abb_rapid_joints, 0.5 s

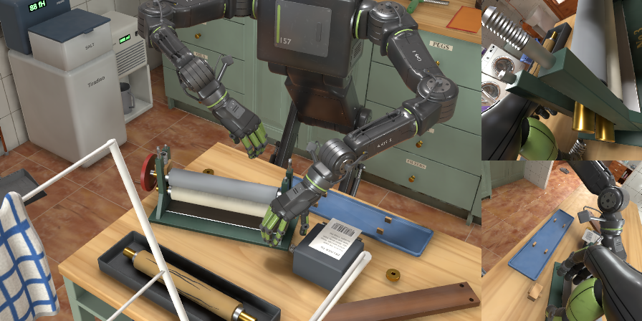R joints 95 22 -97 78 126 -62 -36, 478 15 174, -22 0 -98, 6 100 -2, 47, tips 15 16 124, 21 78 125, 4 78 125, -13 78 122, -27 80 109. L joints 78 41 -90 76 87 -40 -17, 617 181 56, 11 5 -99, -67 74 -4, 69, tips 15 -5 125, 21 -89 125, 4 -89 126, -12 -89 121, -27 -88 110. Torso joints 400. Base. Camera 1578 539 1011, -72 -36 -59, -44 90 0
T_ROB_R: MoveAbsJ [94.9,21.9,-96.6,77.5,126.0,-62.2,-35.6], vmax, fine, tool0;
T_ROB_R: g_MoveTo 46.7;
T_ROB_R: Set_thumb [15.3,16.1,124.0];
T_ROB_R: Set_index [21.1,77.5,125.3];
T_ROB_R: Set_middle [3.9,78.0,125.1];
T_ROB_R: Set_ring [-12.6,78.5,121.6];
T_ROB_R: Set_little [-27.1,80.4,109.3];
T_ROB_L: MoveAbsJ [77.6,40.6,-90.0,75.6,86.9,-40.2,-16.8], vmax, fine, tool0;
T_ROB_L: g_MoveTo 68.5;
T_ROB_L: Set_thumb [15.3,-5.1,124.6];
T_ROB_L: Set_index [20.9,-88.6,125.5];
T_ROB_L: Set_middle [4.0,-88.7,125.5];
T_ROB_L: Set_ring [-12.1,-89.2,121.3];
T_ROB_L: Set_little [-26.8,-87.6,109.6];
Set_torso [399.8];
Set_base [0.0,0.0,0.0];

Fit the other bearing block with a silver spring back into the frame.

T_ROB_R: MoveAbsJ [85.7,18.3,-99.9,75.2,126.0,-54.6,-33.4], vmax, fine, tool0;
T_ROB_R: g_MoveTo 46.9;
T_ROB_R: Set_thumb [15.4,16.0,124.0];
T_ROB_R: Set_index [21.1,77.6,125.2];
T_ROB_R: Set_middle [3.9,78.3,125.0];
T_ROB_R: Set_ring [-12.5,78.8,121.7];
T_ROB_R: Set_little [-27.2,80.5,109.3];
T_ROB_L: MoveAbsJ [77.7,40.6,-89.9,75.6,87.0,-40.3,-16.9], vmax, fine, tool0;
T_ROB_L: g_MoveTo 68.2;
T_ROB_L: Set_thumb [15.4,-5.2,124.6];
T_ROB_L: Set_index [20.9,-88.8,125.8];
T_ROB_L: Set_middle [4.0,-88.7,125.4];
T_ROB_L: Set_ring [-12.1,-89.4,121.3];
T_ROB_L: Set_little [-27.3,-90.9,108.6];
Set_torso [398.5];
